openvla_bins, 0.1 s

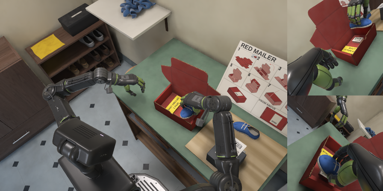R 218 66 1044, 7 42 90, -75 -57 33, 41, tips 15 20 124, 21 77 125, 4 75 125, -13 73 122, -28 73 109. L -28 -18 1166, 43 59 68, -88 46 16, 32, tips 15 -23 125, 21 -70 125, 4 -70 125, -12 -71 121, -27 -73 109. Base. Camera 1025, -17 -59 -79

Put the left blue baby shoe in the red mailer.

116 119 138 129 127 126 69 128 128 128 128 128 128 128 128 128 128 128 128 128 128 128 128 128 128 128 128 128 85 128 128 128 128 128 128 128 128 128 128 128 128 128 128 128 128 128 128
